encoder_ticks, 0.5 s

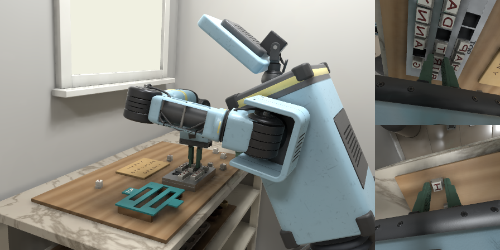R joints 117 74 -94 141 90 -88 63, 315 -288 38, -9 1 -100, -7 100 2, 27. L joints 127 14 -98 113 95 -81 13, 381 -1 62, 0 0 -100, 100 8 0, 17. Torso joints 380. Base. Camera -176 1075 471, 47 -85 -21, -87 -49 5
3377,2887,983,3658,3073,1043,2770,27,3497,2209,930,3337,3133,1125,2191,17,380,0,0,2048

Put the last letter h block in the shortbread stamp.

3375,2887,982,3656,3071,1044,2769,12,3487,2207,922,3336,3120,1132,2192,12,380,0,0,2048
